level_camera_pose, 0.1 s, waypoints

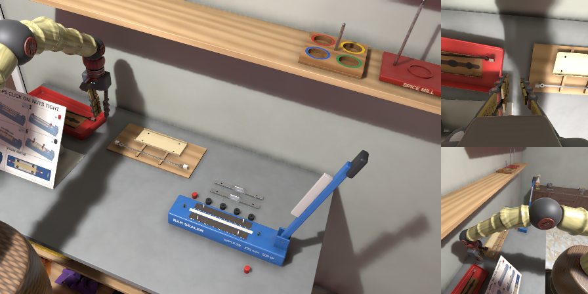R -382 961 1197, 0 100 0, 97 0 -25, 26. Base. Camera 1081, 6 68 73, 100 -9 0
R405740549500600500597500475026 B500500500

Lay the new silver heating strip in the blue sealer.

R410740543500600499573500432026 B500501500
